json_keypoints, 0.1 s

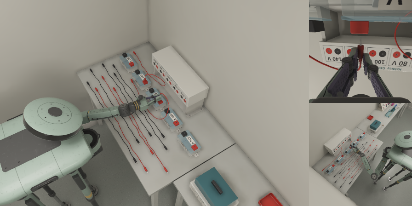R 774 159 122, 100 -9 0, 9 100 -1, 10. Base. Camera 181 -794 1669, 29 49 -82, 86 -51 0
{"arm": {"points": [654.1, 169.2, 122.4, 772.3, 143.4, 122.3, 775.0, 173.7, 121.9]}, "base": [0.0, 0.0, 0.000]}

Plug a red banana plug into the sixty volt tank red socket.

{"arm": {"points": [654.2, 168.5, 118.4, 772.8, 148.1, 118.2, 774.6, 168.0, 118.0]}, "base": [-0.1, 0.1, 0.000]}
